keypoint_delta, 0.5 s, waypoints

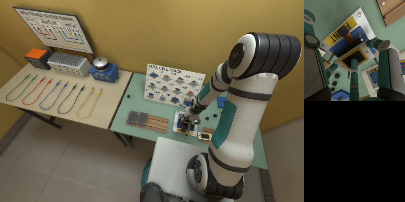R 262 834 346, 1 100 5, 24 -5 97, 144, tips 0 -119 127, 56 -16 147, 69 95 129, 2 -4 136, -55 -17 147. Base. Camera 909, 0 86 51, 100 0 0

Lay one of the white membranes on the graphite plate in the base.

R501530499498500497501500505t500500501i487501499m500500500r500500500l513502499
